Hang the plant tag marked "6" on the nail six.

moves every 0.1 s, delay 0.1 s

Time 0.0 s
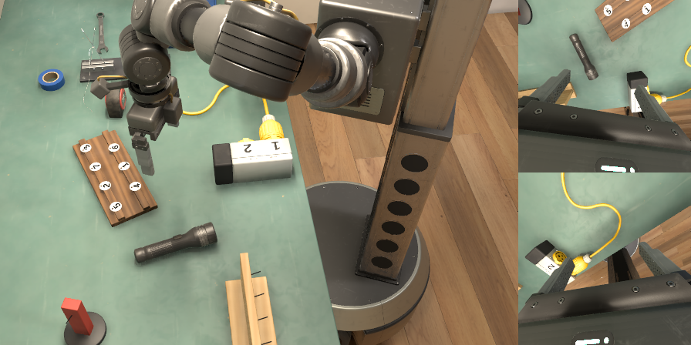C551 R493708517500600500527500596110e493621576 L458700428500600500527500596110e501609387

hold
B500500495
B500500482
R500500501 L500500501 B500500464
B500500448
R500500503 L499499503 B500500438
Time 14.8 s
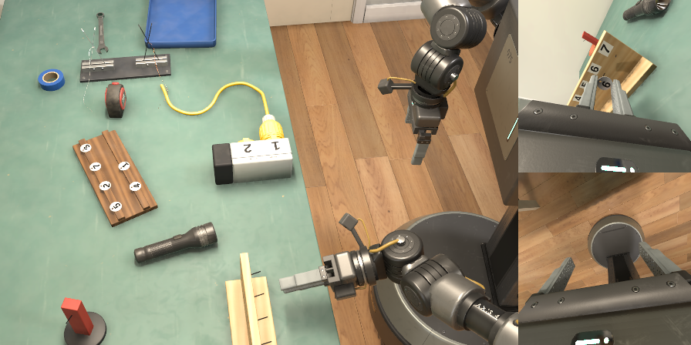C551 R585738468500600500504500600110e572651526 L512734377404525487519592533024e606693324

hold
hold
hold
L500500501
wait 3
L495502498
L491504496e495498503
L488506495499500501500e491496504
L488505495
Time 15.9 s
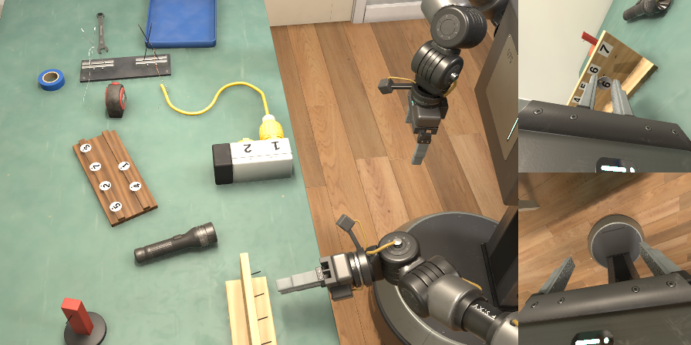C551 R586738468500600500504500600110e572651526 L510735377404525487519592533024e604693325

L490505496
L492504497e493494504
L494503498
L496501500
L498501500
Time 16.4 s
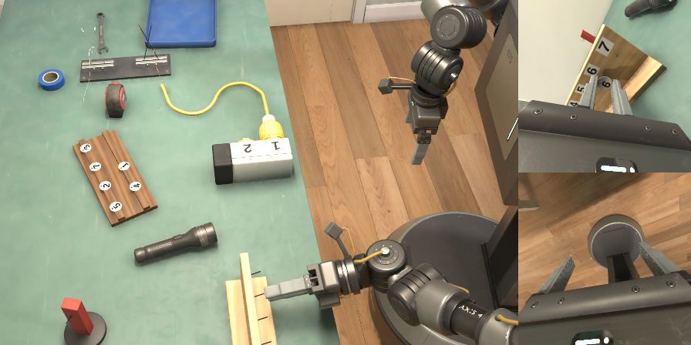C551 R585738468500600500504500600110e572651526 L505737375404524487518593532024e601690327

L500500500500499500500
L500500500
hold
hold
L500500500e498495502
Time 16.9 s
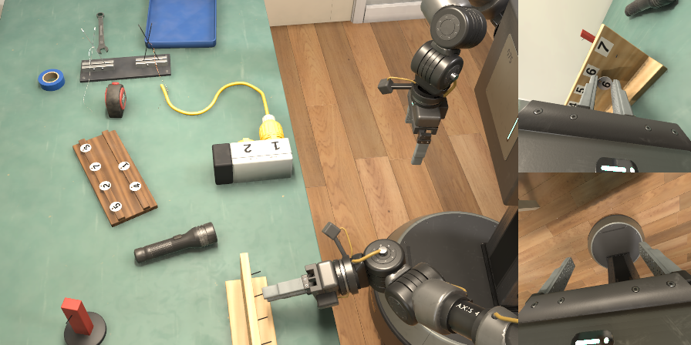C551 R585738468500600500504500600110e572651526 L505738375404524486518593533024e600690328

L499501500e496492502
Le495491504
L498501500
L498501500e496494502
L497502500e494492504
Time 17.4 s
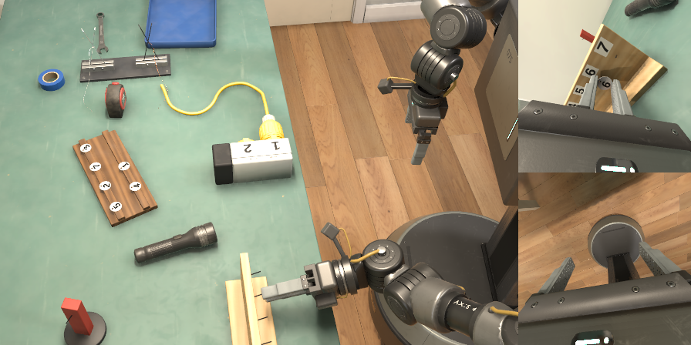C551 R585738468500600500504500600110e572651526 L504738375404524486518593533024e598687329

L497501500e494492505
L496501500e494493505
L496502499e494493505
L496501499e495493504
Le497495503
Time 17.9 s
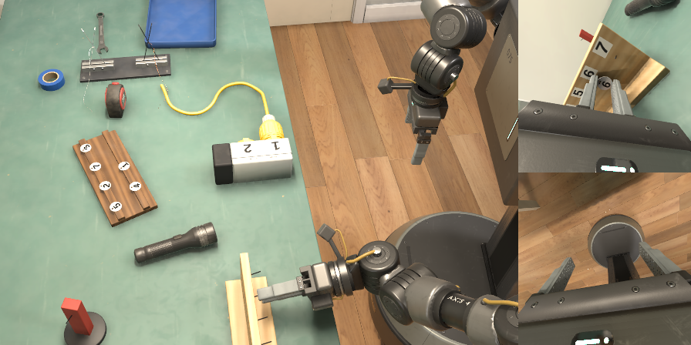C551 R585738468500600500504500600110e572651526 L502739374404524486518593533024e595684332

hold
hold
L500500501500500500510
hold
L500500500e498495502
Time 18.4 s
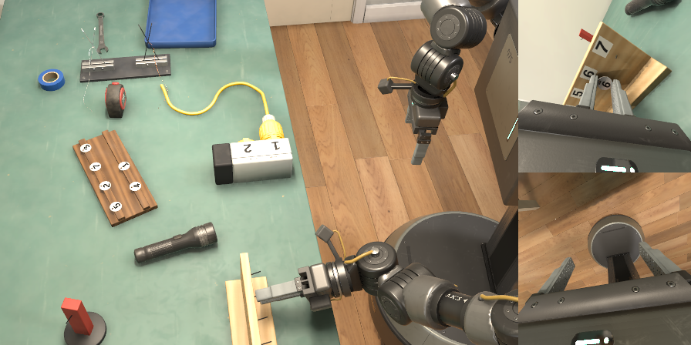C551 R585738468500600500504500600110e572651526 L502739374404524486518593533025e594682332

Le498494503
L501499500500500500509
L507499501
L513496502500500500510
L520491502
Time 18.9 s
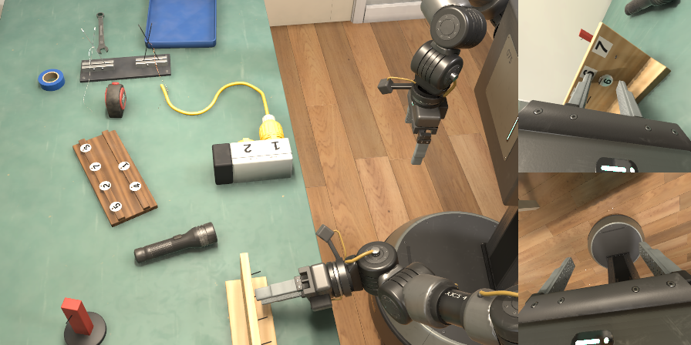C551 R585738468500600500504500600110e572651526 L503739374404524486518593533043e594681333

L525485504500500500507
L528478504
L527473505
L523473504
L518478503
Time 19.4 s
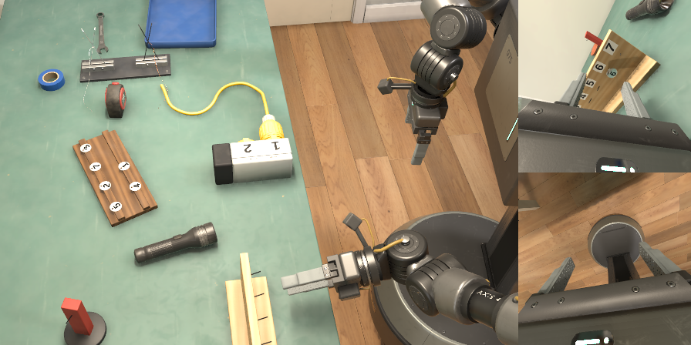C551 R585738468500600500504500600110e572651526 L515730376404524486518593533060e604677328

L510488500
hold
hold
hold
hold
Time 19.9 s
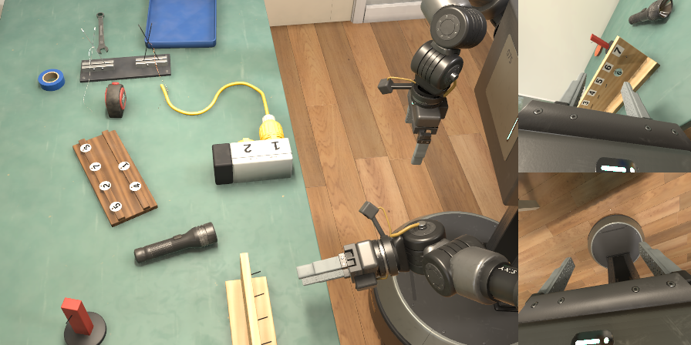C551 R585738468500600500504500600110e572651526 L520725377404524486518593533060e607666332

hold
hold
hold
hold
hold
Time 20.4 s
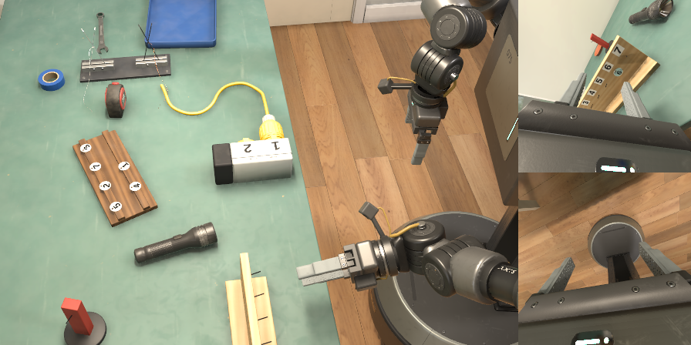C551 R585738468500600500504500600110e572651526 L520725377404524486518593533060e607666332

hold
hold
hold
hold
hold
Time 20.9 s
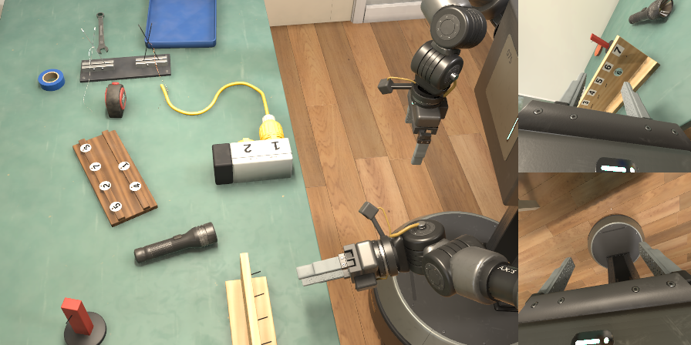C551 R585738468500600500504500600110e572651526 L520725377404524486518593533060e607666332

done
